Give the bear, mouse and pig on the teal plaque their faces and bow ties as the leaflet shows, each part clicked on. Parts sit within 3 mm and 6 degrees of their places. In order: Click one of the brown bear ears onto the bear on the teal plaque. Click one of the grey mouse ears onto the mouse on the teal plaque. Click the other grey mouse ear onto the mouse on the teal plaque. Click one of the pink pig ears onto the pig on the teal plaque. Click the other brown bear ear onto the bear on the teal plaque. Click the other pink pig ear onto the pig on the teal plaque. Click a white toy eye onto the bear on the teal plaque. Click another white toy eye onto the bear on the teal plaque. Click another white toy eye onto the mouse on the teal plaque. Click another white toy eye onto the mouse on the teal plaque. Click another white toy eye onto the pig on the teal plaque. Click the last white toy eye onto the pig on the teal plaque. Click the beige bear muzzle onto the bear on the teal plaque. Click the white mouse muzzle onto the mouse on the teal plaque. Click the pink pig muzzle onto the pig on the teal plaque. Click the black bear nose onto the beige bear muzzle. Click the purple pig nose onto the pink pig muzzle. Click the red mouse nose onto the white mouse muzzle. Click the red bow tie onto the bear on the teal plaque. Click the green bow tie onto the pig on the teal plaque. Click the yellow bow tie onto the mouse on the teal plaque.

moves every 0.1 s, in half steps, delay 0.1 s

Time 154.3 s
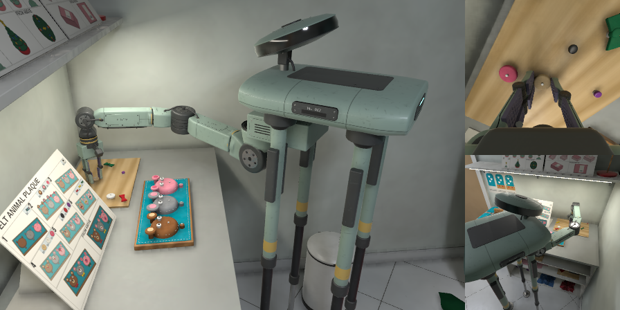C525 R362684578499600500571501571031e450631597

hold
hold
hold
R500488500
R500474500500498500500
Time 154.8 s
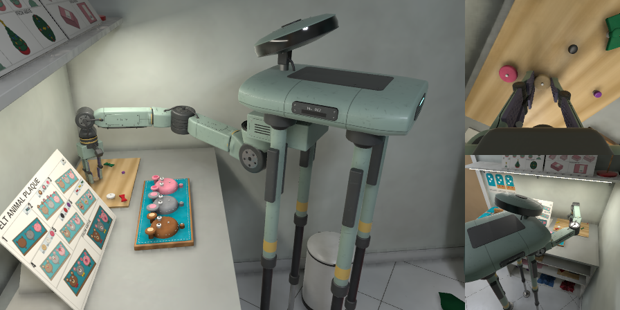C525 R362684579499600500571501571030e450631597

R506450495502490499500
R515432486502482499500
R535428467500476500500
R557434448499472498500
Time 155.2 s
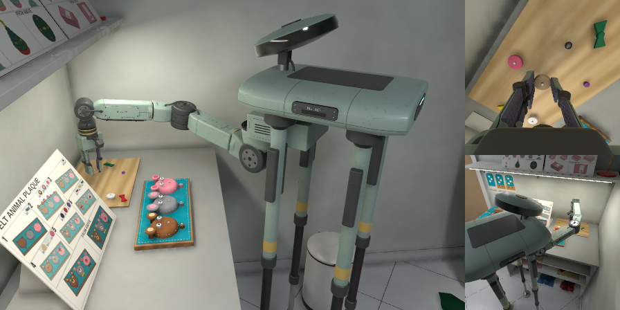C525 R364673576499600500564500577030e451626596

R572454433499470498500
R578474428499470498500
R583488423499470498500
R584496423498470496500
